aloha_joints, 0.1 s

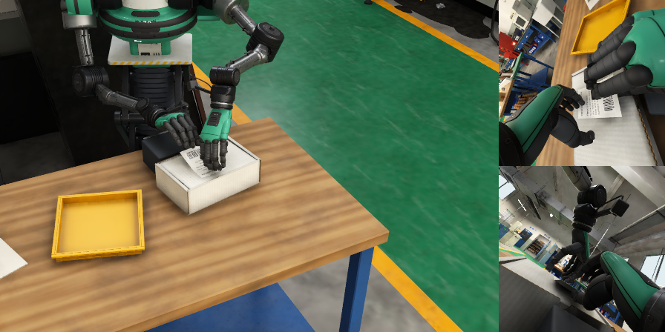R joints 32 -4 -39 79 -47 -8 58, 619 153 966, 74 46 -50, 41 29 87, 26, tips 16 23 124, 21 65 126, 4 64 125, -12 65 121, -27 66 109. L joints 76 36 -61 70 61 -69 -5, 657 220 950, -1 22 -97, -86 50 13, 57, tips 15 -10 124, 21 -82 125, 4 -83 125, -12 -83 122, -27 -85 109. Torso joints 267. Base. Camera 2150 194 1973, -82 6 -57, 6 100 2
[1.320, 0.628, -1.072, 1.226, 1.061, -1.206, -0.092, 0.59, 0.015, -0.010, 0.124, 0.021, -0.082, 0.125, 0.004, -0.083, 0.125, -0.012, -0.083, 0.122, -0.027, -0.085, 0.109, 0.554, -0.063, -0.682, 1.376, -0.815, -0.142, 1.010, 0.28, 0.016, 0.023, 0.124, 0.021, 0.065, 0.126, 0.004, 0.064, 0.125, -0.012, 0.065, 0.121, -0.027, 0.066, 0.109, 0.267, 0.000, 0.000, 0.000]

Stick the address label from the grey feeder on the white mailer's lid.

[1.320, 0.617, -1.079, 1.209, 1.060, -1.210, -0.098, 0.64, 0.015, -0.010, 0.124, 0.022, -0.092, 0.125, 0.004, -0.083, 0.125, -0.012, -0.084, 0.122, -0.027, -0.085, 0.109, 0.557, -0.058, -0.687, 1.379, -0.809, -0.147, 1.011, 0.28, 0.015, 0.024, 0.124, 0.021, 0.065, 0.126, 0.004, 0.064, 0.125, -0.012, 0.065, 0.121, -0.027, 0.067, 0.110, 0.267, 0.000, 0.000, 0.000]
